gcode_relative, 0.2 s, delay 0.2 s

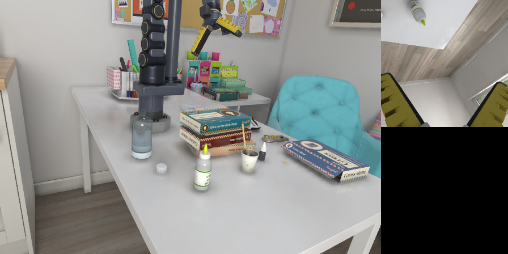R 380 19 359, 56 -16 -81, 78 43 46, 88. Camera 947 -376 385, -80 49 -35, 49 87 9

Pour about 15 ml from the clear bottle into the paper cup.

G91 G1 X-14.1 Y-36.0 Z-12.5 A12.5 B1.1 C-4.8 S88.0
